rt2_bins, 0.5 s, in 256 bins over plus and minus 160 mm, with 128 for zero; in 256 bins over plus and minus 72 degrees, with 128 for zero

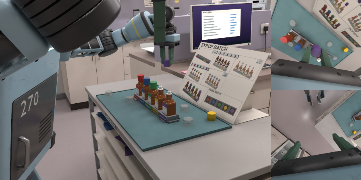R 425 -75 401, 0 0 -100, 0 100 0, 110. L 456 518 213, 1 1 -100, 78 -62 0, 31. Base. Camera 425 -631 457, -10 95 -31, 100 9 -5

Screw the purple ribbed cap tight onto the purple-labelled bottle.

0 128 128 128 128 128 128 0 129 52 130 128 129 207 208 128 128 128
